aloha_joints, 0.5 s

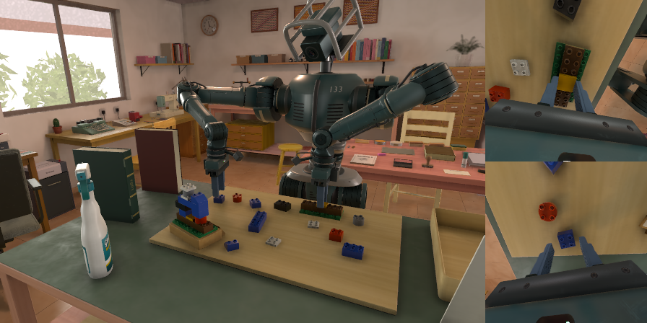R joints 106 63 -123 122 -95 70 -44, 369 -271 58, 0 0 -100, 98 20 0, 50. L joints 108 22 -124 126 -91 59 9, 311 77 53, 0 0 -100, -100 0 0, 31. Torso joints 490. Base. Camera 1236 280 474, -85 -44 -29, -46 89 -3
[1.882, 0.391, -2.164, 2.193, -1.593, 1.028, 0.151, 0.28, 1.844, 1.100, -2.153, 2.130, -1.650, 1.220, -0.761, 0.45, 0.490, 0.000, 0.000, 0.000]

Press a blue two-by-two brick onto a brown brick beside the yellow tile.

[1.890, 0.393, -2.160, 2.202, -1.587, 1.036, 0.156, 0.00, 1.790, 1.080, -2.166, 2.113, -1.699, 1.175, -0.750, 0.45, 0.489, 0.000, 0.000, 0.000]
